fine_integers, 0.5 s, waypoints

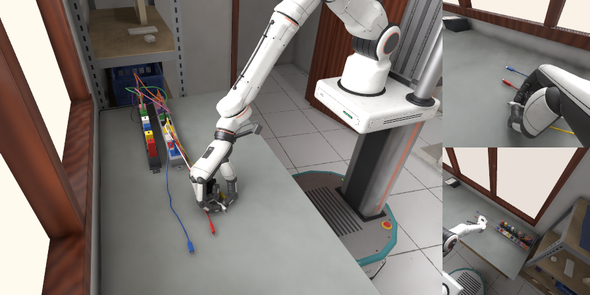R 704 281 -1, -12 46 -88, 96 27 1, 0, tips 25 53 155, 26 79 158, 9 62 105, -14 57 94, -31 55 84. Base. Camera 882 820 651, -25 -76 -61, -95 31 0
70383,28095,-113,-16489,-21676,-4194,0,2454,5260,15494,2601,7869,15764,910,6194,10486,-1407,5678,9399,-3069,5548,8421,0,0,0

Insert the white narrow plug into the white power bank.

70440,28067,496,-16486,-21677,-4199,0,2470,5794,15268,2717,7225,15422,918,6207,9730,-1400,5674,8712,-2917,5711,7819,4,29,-1
